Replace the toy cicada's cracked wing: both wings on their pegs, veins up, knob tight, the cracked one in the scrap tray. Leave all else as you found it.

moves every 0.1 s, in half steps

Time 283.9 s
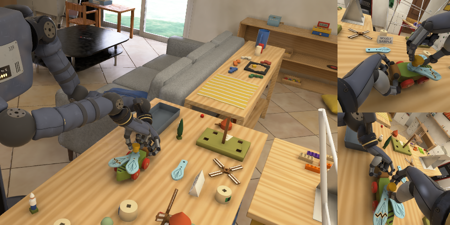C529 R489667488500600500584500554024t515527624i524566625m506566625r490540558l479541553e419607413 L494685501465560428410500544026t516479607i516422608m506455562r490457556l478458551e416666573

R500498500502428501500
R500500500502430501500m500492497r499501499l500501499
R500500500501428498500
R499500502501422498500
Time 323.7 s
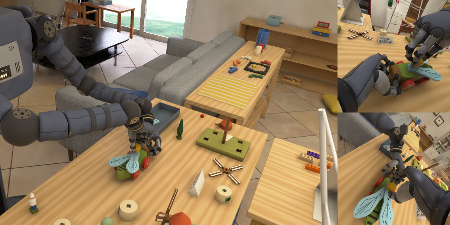C529 R490668489500600499546501589023t514528624i524566625m505565625r490543556l478542551e420610417 L495685501464560429411500545026t516481607i517424608m506457569r490460561l479460556e422659586

R500500500500570500500e494472475 Lm500500497r500499497l500500498
R499500502500570500500
R499500502500574500500 L500500500500498500500m500500497r500499497l500500498
R500500500499576502500t505524492
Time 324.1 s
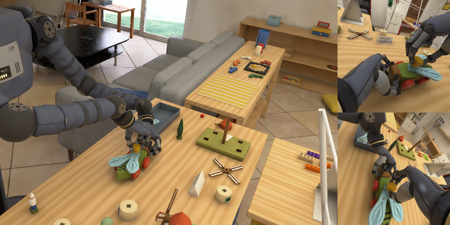C529 R489668489500600500581500559023t514528624i524566625m505565625r490543556l478542551e420605414 L495685501464560429411500546026t516481607i516424608m506457566r490459558l479460554e422659586

R500500500499580502500
R500500500500594500500 Lm500499498r500499499l500499499
R500500500500606500500
R502500501499612502500
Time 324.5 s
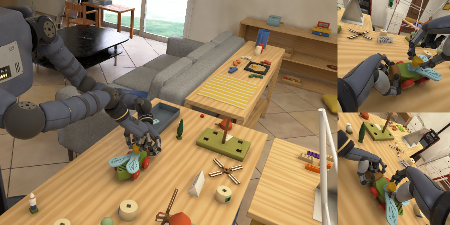C529 R489668489500600501599500488023t515528624i524566625m505565625r490543556l478542551e423608423 L495685501464560429411500545026t516481607i516424608m506456563r490458556l478459552e422659586

R502500501499612502500e525516599 Lm500499500r499499499l500499499
R499500502499612502500
R497500500498602503500
R497500500498562503500
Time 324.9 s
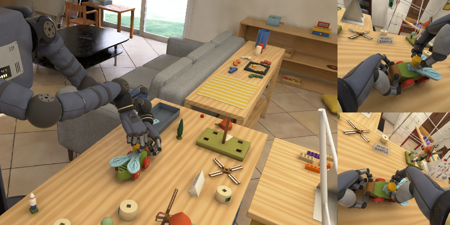C529 R490668489501600501561500421023t515528624i524566625m505565625r490543556l478542551e427611443 L496685501464560429411500545027t516481607i516424608m506455563r490457556l478458551e422659586

R496500499499522502500
hold
hold
hold
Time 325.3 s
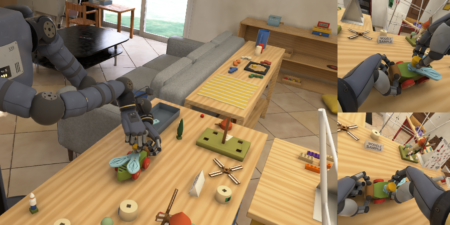C529 R490668489500600500553500415023t515528624i524566625m505565625r490543556l478542551e427612446 L495685501464560429411500545027t516481607i516424608m506455563r490457556l478458551e422659586

hold
hold
hold
Rt504523492m500491497
